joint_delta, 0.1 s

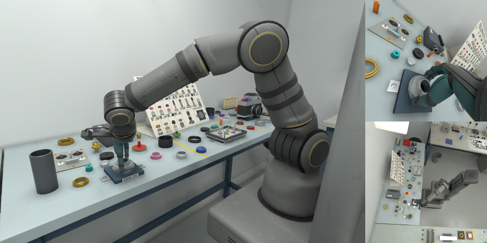R joints -73 27 -26 97 -31 55 97, 418 295 34, 0 1 -100, 87 -49 0, 51, tips 14 8 105, 21 70 105, 6 71 105. Torso joints 463. Base. Camera -101 502 314, 74 -62 -27, -64 -77 2

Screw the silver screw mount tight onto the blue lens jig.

R526635484299627746676485t502528495i498486499m499486497 B500500500
